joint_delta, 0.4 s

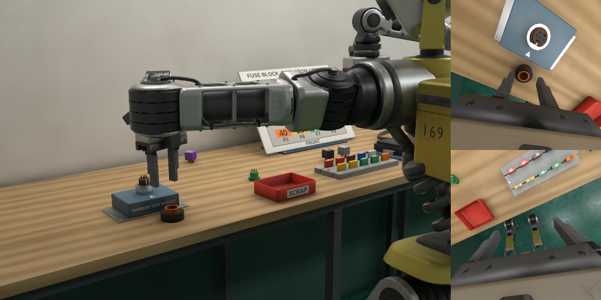R joints 107 34 -82 110 109 -101 79, 368 -101 215, 0 0 -100, 0 -100 0, 110. L joints 112 88 -110 108 91 -91 46, 358 443 90, 1 0 -100, 45 -89 0, 46. Torso joints 333. Base. Camera -717 716 407, 91 -36 -23, -37 -93 -3

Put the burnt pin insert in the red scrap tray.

R499500501502499500501500 L534372434302550533024500 B500500500
